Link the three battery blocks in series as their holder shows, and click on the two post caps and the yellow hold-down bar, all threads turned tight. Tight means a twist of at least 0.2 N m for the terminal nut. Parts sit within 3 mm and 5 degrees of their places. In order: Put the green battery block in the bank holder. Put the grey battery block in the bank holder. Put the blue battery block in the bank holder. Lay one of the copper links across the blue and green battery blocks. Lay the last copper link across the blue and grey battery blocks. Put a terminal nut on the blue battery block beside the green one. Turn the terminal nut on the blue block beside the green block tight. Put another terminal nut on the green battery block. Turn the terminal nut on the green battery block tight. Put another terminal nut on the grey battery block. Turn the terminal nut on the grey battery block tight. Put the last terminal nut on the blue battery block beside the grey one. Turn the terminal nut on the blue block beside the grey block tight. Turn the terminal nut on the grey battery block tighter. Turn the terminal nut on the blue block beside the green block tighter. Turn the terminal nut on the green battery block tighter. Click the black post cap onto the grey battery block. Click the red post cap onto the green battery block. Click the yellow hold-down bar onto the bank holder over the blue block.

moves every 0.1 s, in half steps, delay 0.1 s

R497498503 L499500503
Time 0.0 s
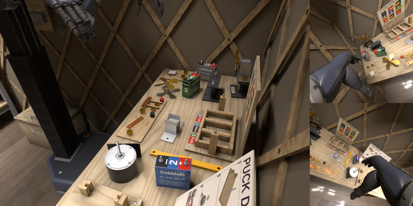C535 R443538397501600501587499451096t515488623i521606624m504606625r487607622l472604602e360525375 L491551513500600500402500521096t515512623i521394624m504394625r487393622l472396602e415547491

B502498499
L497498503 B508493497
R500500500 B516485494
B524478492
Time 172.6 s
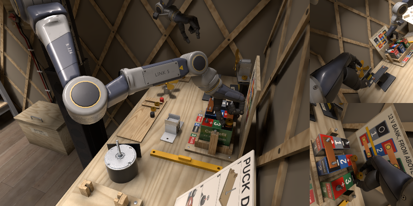C535 R557609379514595472591499542015t515526624i515569625m506542572r490540565l478539558e459557341 L543577495536585463441552561031t515485625i515422625m506457574r490459566l478461559e537500484

R495498493499430503500r500500501
R495496493501432502500m500501501l501500501
R496498495503434501500m500501501
R499498498502434499500
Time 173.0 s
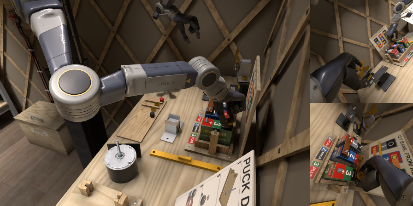C535 R556609378525595481557502582015t515525624i515569625m506543573r490540566l479539559e460551337 L543577495537585463441552561031t515485625i515422625m506457574r490459566l478461559e537500484

R498498501502442499500
R496496501502468499500
hold
hold
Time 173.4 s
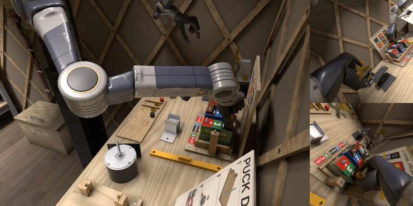C535 R557609379530595491527500596016t515525624i515569625m506543574r490540566l479539559e463551339 L543577495537585463441552561031t515485625i515422625m506457574r490459566l478461559e537500484

R496500501t500501500i500498500
Rt500504500i500495500
R498500501500502500500
R498498501500506500500t500504500i500495500
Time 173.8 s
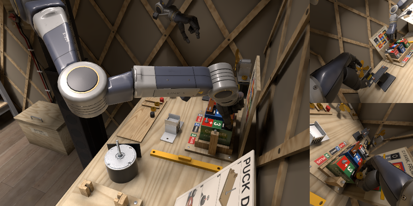C535 R556609379530595491527500596012t515528624i515566626m506543574r490540566l479539559e463551339 L543577495537585463441552561031t515485625i515422625m506457574r490459566l478461559e538500484

R498498501500512500500t500499500i500498499
R498500501500520500500t500504499i500494498r500500499e495494491
R498500501498542501500t501509498i501490497m500500497r500500497l500500497
R498500501498560501500t501513497i501488497e480514496
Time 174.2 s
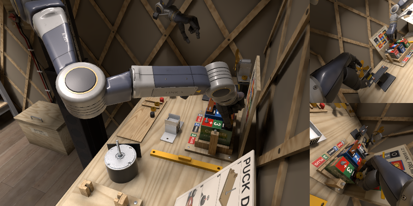C535 R556609379528595487540501592010t515529624i515564625m506544574r490540566l479539559e461550337 L543577495537585463441552561031t515485625i515422625m506457574r490459566l478461559e537500484

R499498503499568498500i502488497m500500497r500500497e477544519
R501498502499572498500m500500497r500500497l501501498
R501498502502576499500t502511497m500500497r500500497l501501498
R503498501504582501500m500500497r500500497l500501498
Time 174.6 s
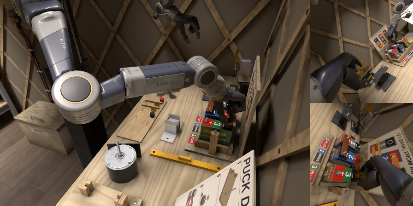C535 R557609379518595475580501560009t514530624i516564625m507544569r490540562l479540556e458559342 L543577495537585463441552561031t515485625i515422625m506457574r490459566l478461559e538500484

R504498499510590503500m500500497r500500497l500500498
R502496495524596502500
R501496491540600499500t502511497m500500497r500501497l500501498
R497498491536602494500e517522543
